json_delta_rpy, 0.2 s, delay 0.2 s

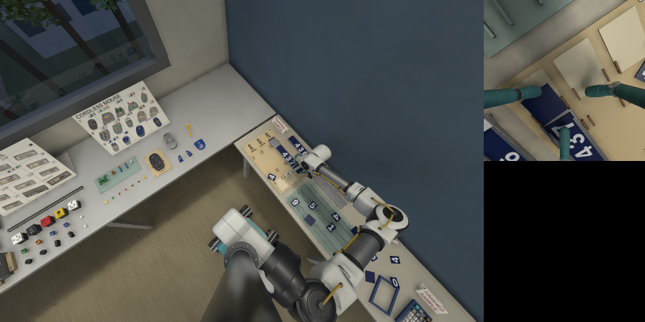R 517 68 16, -5 17 -98, -29 94 18, 67, tips 0 -42 192, 34 19 192, -34 20 191. Base. Camera 20 32 1145, 26 25 -93, 69 -72 0

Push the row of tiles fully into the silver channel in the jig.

{"arm": {"position": {"x": 3.9, "y": -3.0, "z": 7.8}, "rotation": {"roll": 0.5, "pitch": -0.1, "yaw": -0.1}, "grip": 0.36}}
